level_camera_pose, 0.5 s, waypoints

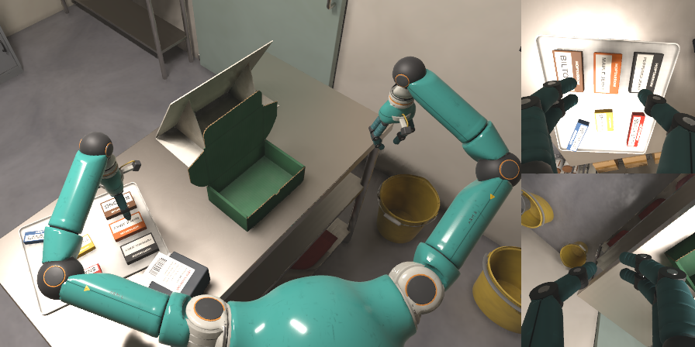R 344 902 809, 3 100 1, -99 3 -15, 28, tips 0 -23 146, 12 22 147, -12 22 147. L -380 1025 691, 0 100 1, 49 0 -87, 76, tips 0 47 146, 12 -46 147, -12 -46 147. Base. Camera 1158, 0 79 61, 100 0 0
R586726452503600501401503485028t500500500i500500500m500500500 L405756423500600501549500413076t500500500i500500500m500500500 B500500500

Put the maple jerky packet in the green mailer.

L404772422500600501549501413076t500499500i500502500m500502500
